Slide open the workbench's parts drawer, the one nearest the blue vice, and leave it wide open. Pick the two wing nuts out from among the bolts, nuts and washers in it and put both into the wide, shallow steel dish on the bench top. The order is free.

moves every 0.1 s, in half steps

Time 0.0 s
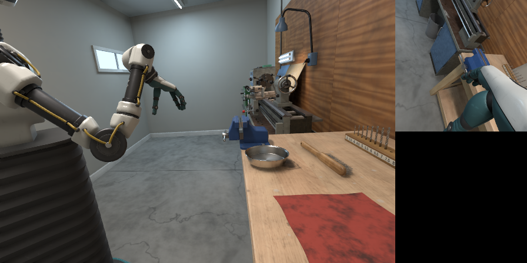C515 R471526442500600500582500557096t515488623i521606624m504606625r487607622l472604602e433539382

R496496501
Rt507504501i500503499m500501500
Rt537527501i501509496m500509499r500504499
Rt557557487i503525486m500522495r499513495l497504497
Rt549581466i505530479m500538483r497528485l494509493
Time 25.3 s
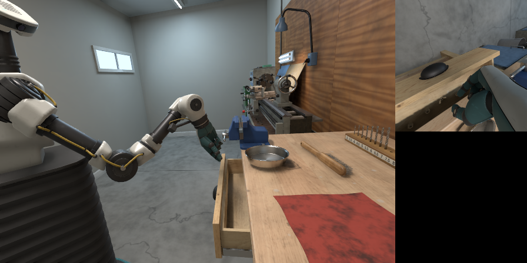C515 R516572413552572454493557582008t515530624i516562625m506543574r490540566l479539559e433561392

R514516493546520509500t501511497i502489497m500500497r500500497l501500498
R512516493546522509500t500499500i500502500m500500501r501500500l501500500
R512520493544522509500r500500501l500500501
R514520493541520508500i498508502m500500502
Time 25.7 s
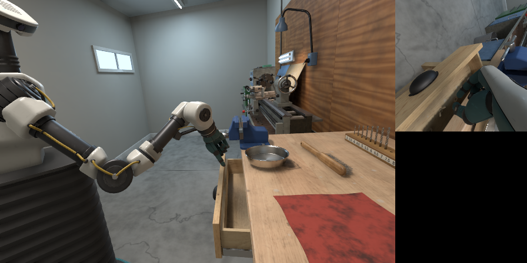C515 R520578412540588475507524597005t515532623i516561624m506543574r490540565l479539559e435561375

R512520493537516508500
R509520495530514506500
R507516495520510503500i500501500
R505510496513506501500
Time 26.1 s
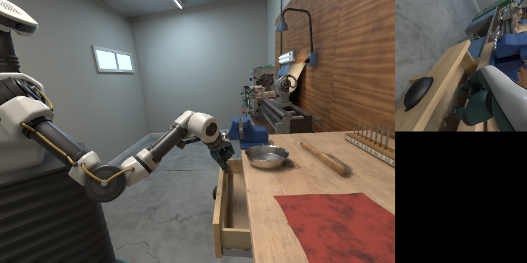C515 R522583412534594491517503599009t515529624i515564625m506543575r490540566l478539560e435561364

R502502499506504500500
R498498501
hold
hold
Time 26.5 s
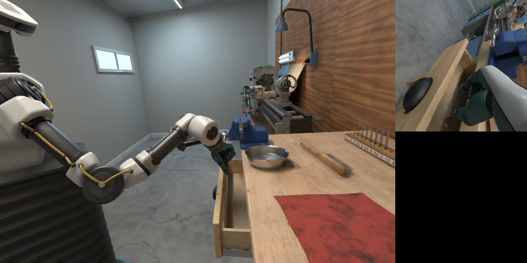C515 R523584412534594494519500598010t515529624i515564625m506543575r490540566l478539560e434561363

hold
hold
R497494499
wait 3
R504518499
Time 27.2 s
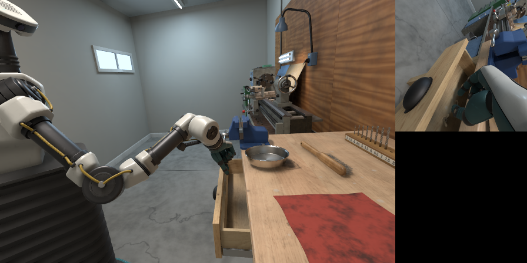C515 R523584411534594494519500598010t515529624i515564625m506543575r490540566l478539560e434561363

R508538499
R506544500
R502538499
R496526500
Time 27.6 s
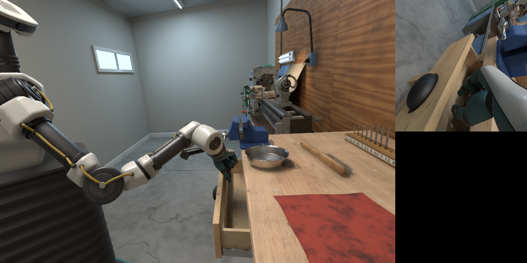C515 R525593411534594494519500598010t515529624i515564625m506543575r490540566l478539560e433562364

R492514501
R488502502
R484498504
R478496504501500504500
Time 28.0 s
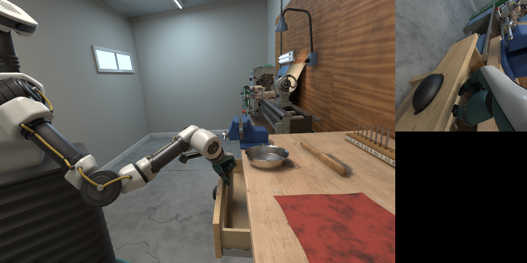C515 R523595411534594493519500598010t515529624i515564625m506543575r490540566l478539560e431564364

R474496503503500508500
R464496507502500512500
R448498510502498516500t501499501
R428498514503498520500
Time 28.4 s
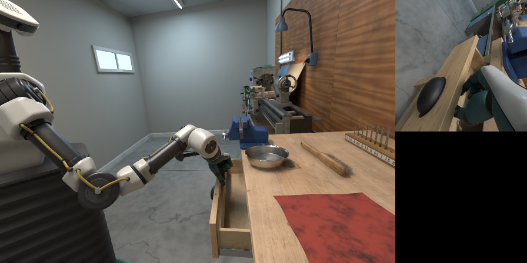C515 R517595412527596495519500598011t513529624i515566625m506543575r490540566l478539560e430565362

R420498515505498524500t502499501i500499500
R416498516505498526500i500498500
R418498515505498526500t503500500
R416498516504498528500
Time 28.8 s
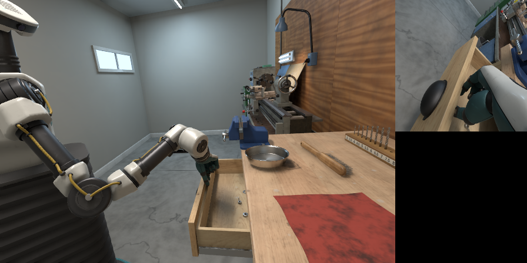C515 R502595415511599498520499598011t513528625i515566626m506543574r490540566l478539560e426566357

R419498517503496526500
R419498517505496526500t504500500
R418498515505498526500i501498500
R416498516505498524500
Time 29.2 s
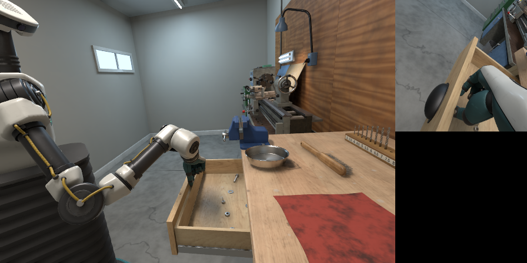C515 R486595418493600502519500598011t514528625i515565626m506543574r490540566l478539560e422568354

R416498516502498518500t504501500
R423496516502498512500i501498499
R430496513t505501499
R440496511t505502499
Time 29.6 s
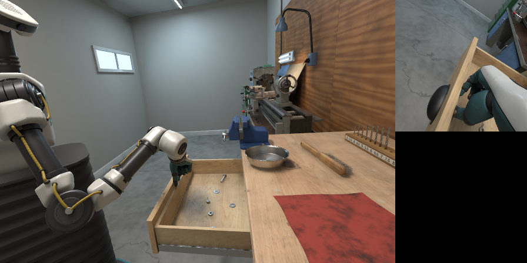C515 R472595421484599503519500598011t514528624i515565625m506543574r490540566l478539560e415571351

R450496510
R460496508t504501500
R469496507t502505499i501494499m500500499r500500499l501500499
R483494506t502510498i501490497m500500497r500500497l501500497
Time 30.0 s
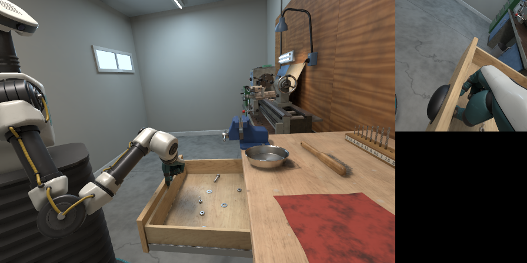C515 R465595422484599503519500598010t514529624i515565625m506543574r490540566l478539560e411573350

R497490503t502512497i502487496
R508476499i501490497m500500497r500500497l501501497
R518462498t501502500i500497500m500500497r500500497l501501497
R526452497t500497502i499503502m500500497
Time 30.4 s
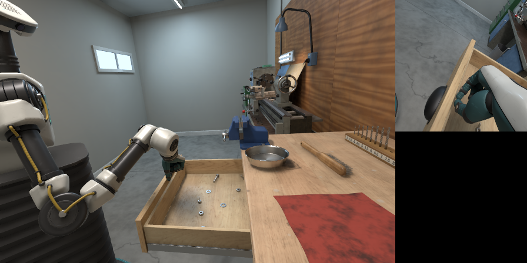C515 R466592422484599503518500598000t515540621i517554622m506543571r490540563l479539556e414571349

R528454496t500489503i499510503m500499503r500501503l500500504
R518470498i499509502m500500505
hold
R498496501r500500501l500500501
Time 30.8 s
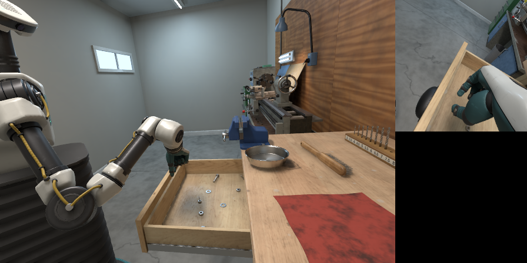C515 R471585421483599503518500598009t515529624i516564625m506543574r490541565l479540559e420567349

Rr500499501
R498496501500502500500
R502500499500508500500
R508504497498516501500
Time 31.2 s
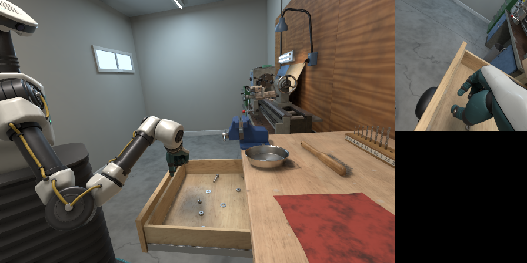C515 R471585421483599504521500598011t515529624i516564625m506543574r490540566l479539559e420567348

R513510495496524501500
R519514495496532501500
R521516494498536501500
R521514492497538499500
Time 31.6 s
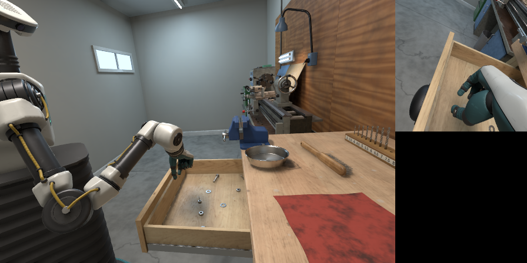C515 R476589419483598505541502591011t515529624i516564625m506543574r490540566l479539559e417569348

R521514492497538499500
R521514492498536501500
R520516491500536500500
R520514491500536500500
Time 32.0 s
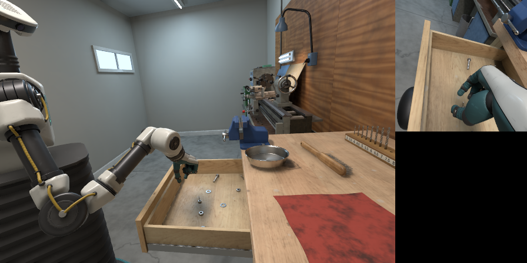C515 R481592418485598509564503576011t515529624i516564625m506543574r490540566l479539559e413571349

R520514491500536500500
R521514492499536498500
R518516491501536497500
R520516491502536499500
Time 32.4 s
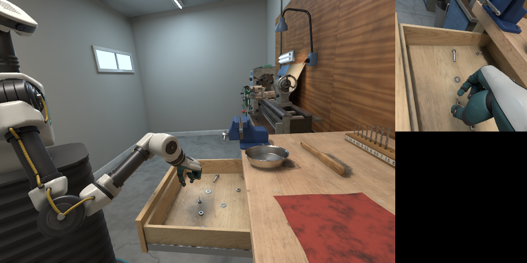C515 R485596416488598514582502557011t515529624i516564625m506543574r490540566l479539559e409574352

R520514491502536499500
R520514491501536497500
R519516489501536497500
R519514489502536499500
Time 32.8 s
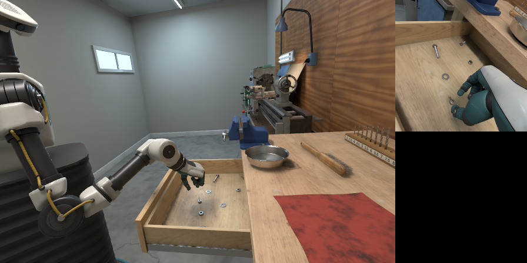C515 R490599414492598518593501536011t515529624i516564625m506543574r490540566l479539559e405577356

R516512492502532499500
R512510493501526497500
R509508495501518497500
R507504495501514497500
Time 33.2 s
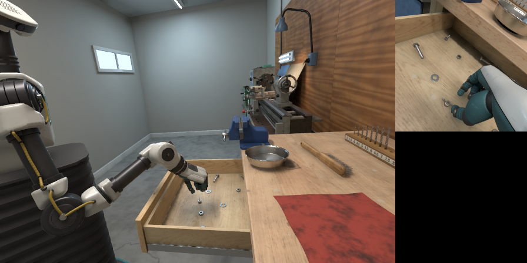C515 R494603411497598521599500513011t515529624i516564625m506543574r490540566l479539559e403578360

hold
R500498500
hold
hold
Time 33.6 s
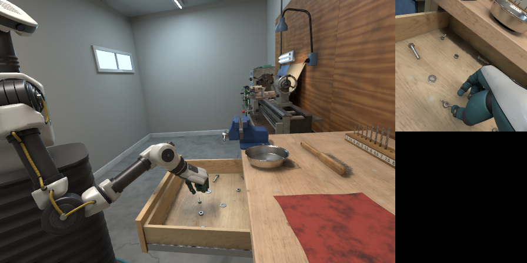C515 R494603411498598521599499510011t515529624i516564625m506543574r490540566l479539559e403579361

R498516501500502500500
R498536501501506502500
R496544501
R496536501
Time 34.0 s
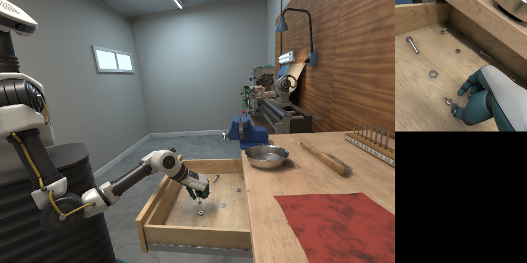C515 R494611411498598521600501508011t515529624i516564625m506543574r490540566l479539559e401579362

R498526501
R498516501
R498508501
hold
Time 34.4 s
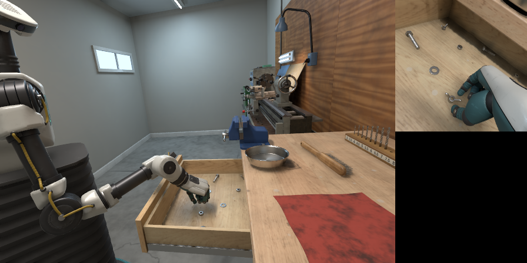C515 R494614411498598521600500508011t515529624i516564625m506543574r490540566l479539559e399580363

R498500501
Rt500505500i500495500
hold
Rt500505500i500494500
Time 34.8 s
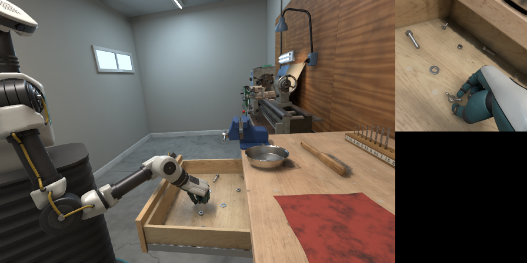C515 R494615411498598521600500508004t515533624i516560626m506543574r490540566l479539559e399580363

Rt500505500i501494500
Rt500504500i501494500
Rt500504500i501494500
Rt500505500i501495500
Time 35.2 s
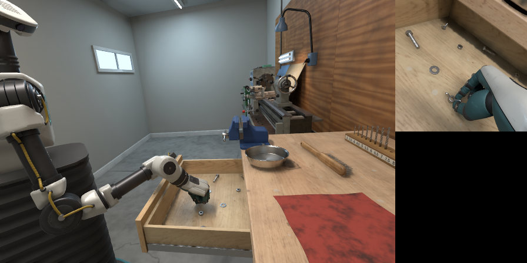C515 R494615411498598521600500508000t515537625i516554626m506543574r490540566l479539559e399580363

Ri500496499
Rt500502499i500495499
Rt500506497i501491497m500500498r500500498l500500499
R498496501t501508496i502489496m500500497r500500497l501500497
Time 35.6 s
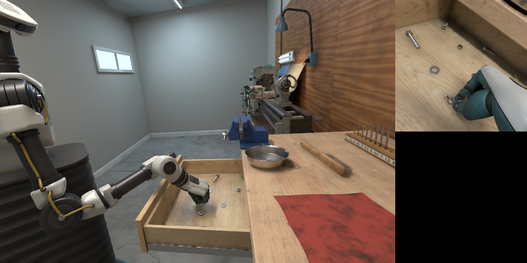C515 R494615411498598521600500508000t515537625i517550625m506543573r490540565l478539559e399580363

R498492501t501510496i501492497m500500497r500500497
R498486501t501510497i501495498m500500497r500500497l501501497
R498474501m500500497r500500497
R498466501i501496499m500500497r500500497l500500498
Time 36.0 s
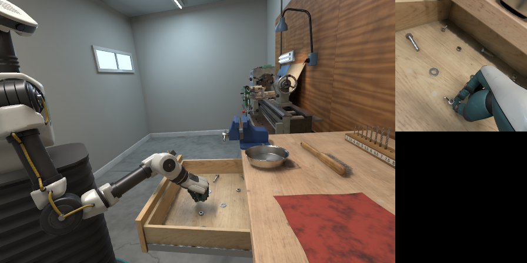C515 R494611411498598521600500508000t515536624i517549625m506544569r490540561l479540555e400580363

R500462500t502511497m500500497r500500497l500500498
R500466500
R498476501t502511497m500500497r500501497l500501498
hold
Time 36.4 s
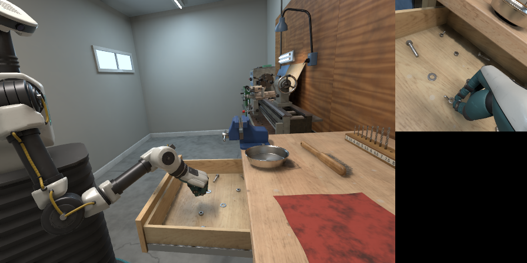C515 R494606411498598521600500508000t515538624i517551626m506544565r490541558l478541553e402579362

hold
Rt502509497i501492497m500501498r500501499l500501499
hold
hold
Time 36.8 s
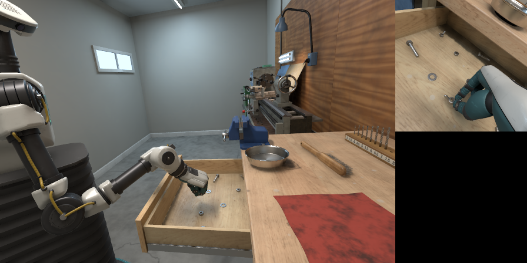C515 R494606411498598521600500508000t515539624i517552626m506545563r490542557l478542551e402579362

R499498503m500501499r499501499
hold
hold
hold
R517482500
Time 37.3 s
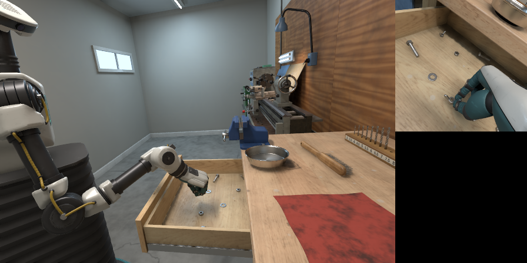C515 R494606411498598521600500508000t515539624i517552626m506545562r490542556l478542551e402579362

R538464499498502501500
R556440501499504503500
R563420502
R562406505500504500500
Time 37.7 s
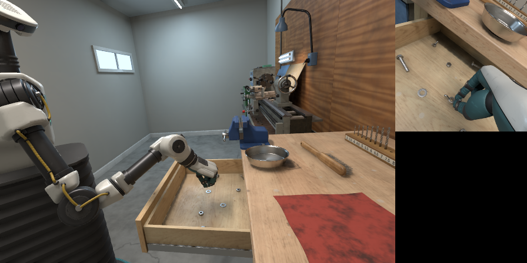C515 R505595411497598521600502506000t515539624i517552626m506545562r490542556l478542551e414575365

R557402509499504498500
R557400509499504496500
R558402506499504496500
R563406504499504498500
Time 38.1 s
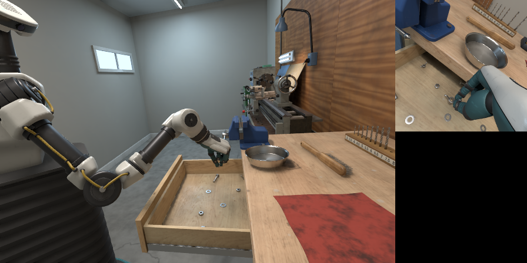C515 R518575412499598520600500503000t515539624i517552626m506545562r490542556l478542551e430566372

R570412504499504498500
R578422499499504498500
R586432496499504498500
R590452490499504498500
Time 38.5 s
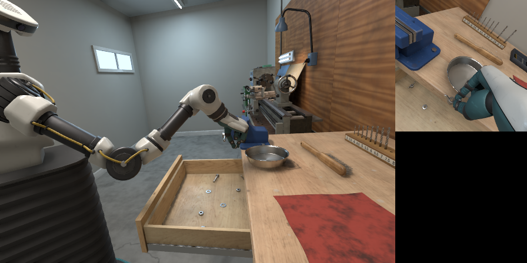C515 R536559412500598520600500500000t515539624i517552626m506545562r490542556l478542551e444552381

R593472487499504498500
R584496484
R569516485502502499500
R550526486
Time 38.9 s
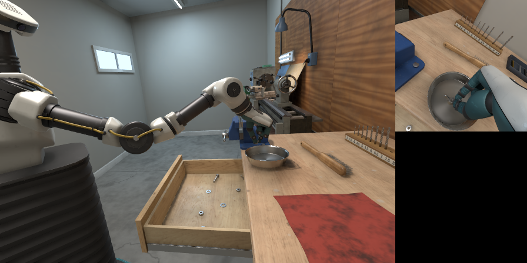C515 R554558409499598521600501499000t515539624i517552626m506545562r490542556l478542551e454535388

R530526489499502498500
R512516493
R502504499
hold
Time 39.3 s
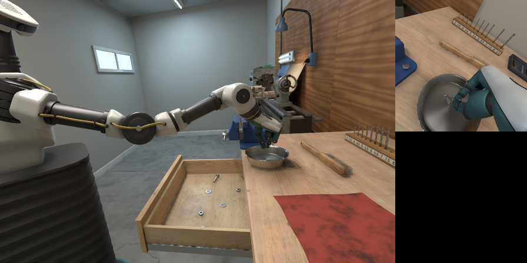C515 R559562407500598521600500498000t515539624i517552626m506545562r490542556l478542551e455530389

hold
hold
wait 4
R494500500t503508497r500501500
R496514500e501518497
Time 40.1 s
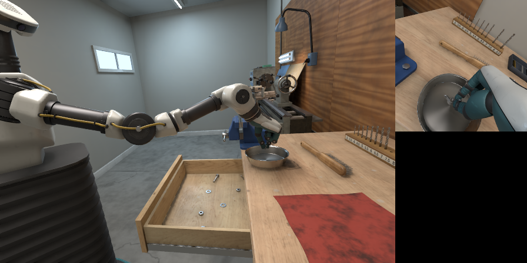C515 R559562407500598520600500498000t516539624i517552626m506545562r490543556l478542551e455531389

R496528500e506538498
R496536500e506550498
R498520501e506538498
Re506518498
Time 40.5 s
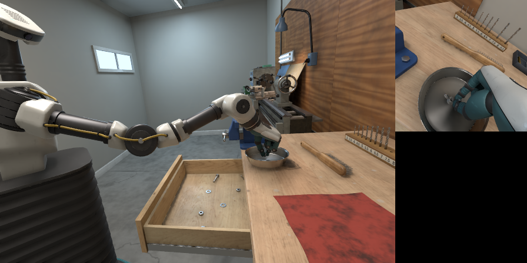C515 R559570407500598520600501498000t516539624i517552626m506545562r490543556l478542551e456540388

R496490500
hold
hold
hold
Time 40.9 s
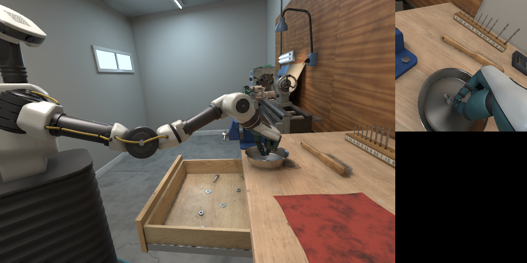C515 R558569407500598520600500498000t516539624i517552626m506545562r490543556l478542551e456541388

R496504501
R496508501502500499500
R494510502
R496506500t501506498i500494498
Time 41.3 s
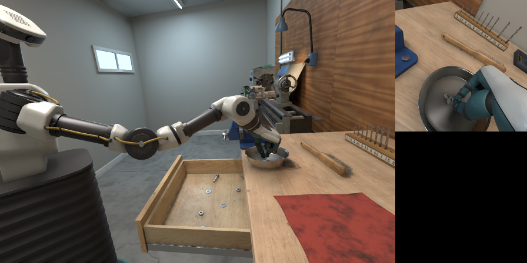C515 R558571407500598521600500498000t516539624i517552626m506545562r490543556l478542551e455542388

Rt500502499i500498499
Rt500499500i500501500
Rt500497500i500503500
Rt501495500i500505500
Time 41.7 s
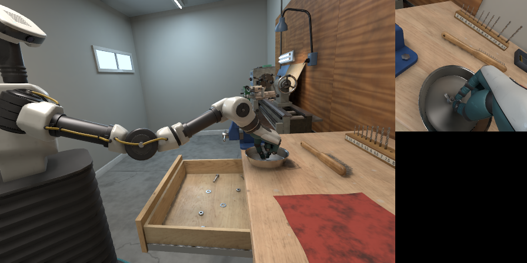C515 R558571407500598521600500498000t516537624i517554626m506545562r490543556l478542551e455542388

Rt500491500i499511499m500499505r500498503l501498502
Rt500495501i499509500m500498507r500499503l500499503
R496496501t499498500m500497506r500498506l500498505
Ri499501500m500500505r500500504
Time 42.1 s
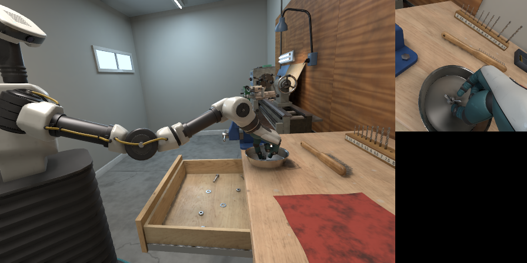C515 R558572407500598521600500498008t516530624i516563625m506543569r490541560l478540555e455542388

Rm500500505r500500504
Rm500501503r500500502l501500502
Rm500500502r500500502
Rr500500502l501500502
R496494500t500498500i500502500m500500501
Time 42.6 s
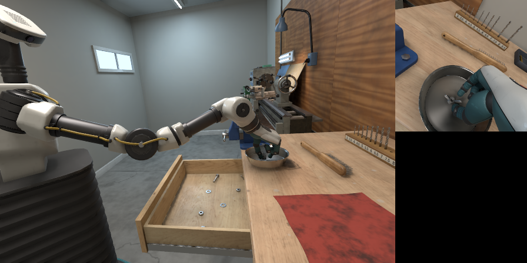C515 R558572408500598521600500498008t515531624i515563625m506543573r490541564l479539558e455542388

R496490500r500499501l500500501
R496482500i500501500r500499501
R496466501
R496452500
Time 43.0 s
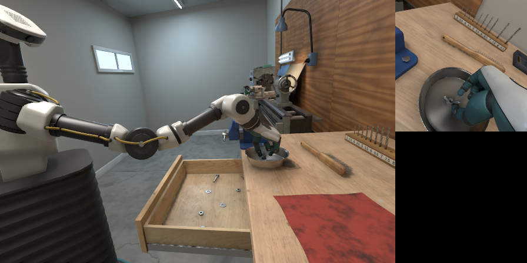C515 R558568408500598521600500498010t515529624i515565625m507543574r490540566l478539559e456541388

R497446499
R496446500499498498500
R485462499495488493500
R474478499491476486500
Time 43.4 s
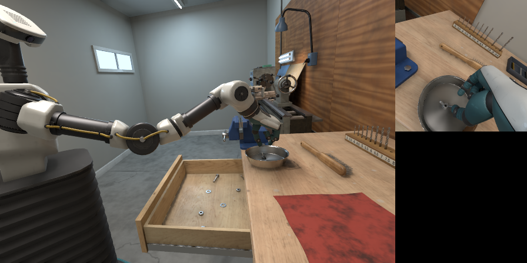C515 R558559407502598520600498501010t515529624i515564625m507543574r490540566l478539559e457539388

R466490500489470483500
R464490500489468483500
R462492501489468483500
R459494504491468482500
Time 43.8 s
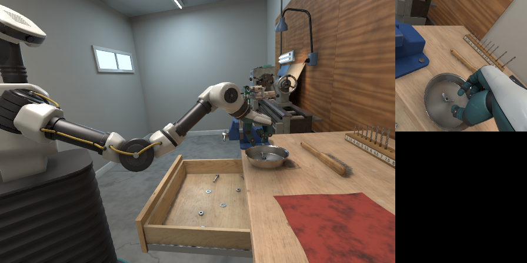C515 R551557407511599513596486524010t515529624i515564625m507543574r490540566l478539559e452549380

R456500508491466482500
R454502508492466484500
R449508512492468484500
R446512516492468484500
